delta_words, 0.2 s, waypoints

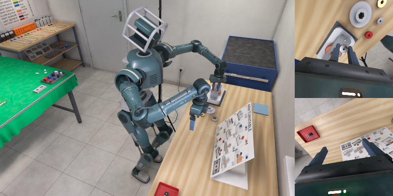R 225 720 728, 0 100 0, 51 0 86, 110. L 495 904 1253, -1 100 1, -100 -1 4, 25. Base. Camera 1037, -2 61 79, 100 3 0

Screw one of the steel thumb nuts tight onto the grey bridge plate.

R right 0 L right 25 up 14 away 46 ccw 11 close 11 B500500500
